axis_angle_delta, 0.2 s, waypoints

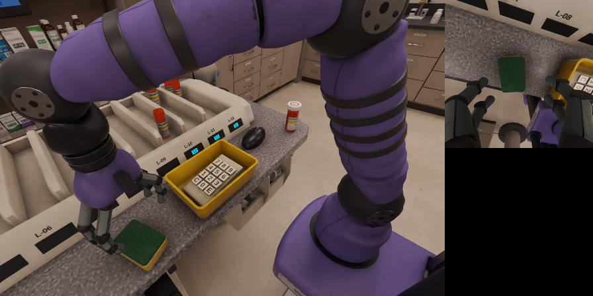R 351 376 1100, 0 -1 -100, 30 -96 1, 97, tips 18 -60 147, 18 53 147, -18 53 147, -18 -53 147. Camera 73 392 1430, 57 -51 -64, -70 -71 -6

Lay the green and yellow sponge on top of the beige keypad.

position: -0.1 1.6 -1.2; rotation: 0.41 -0.10 0.91 1.7; gripper: 8.6; thumb: 0.0 0.9 0.0; index: 0.0 -0.4 0.0; middle: 0.0 -0.4 0.0; ring: 0.0 0.4 0.0
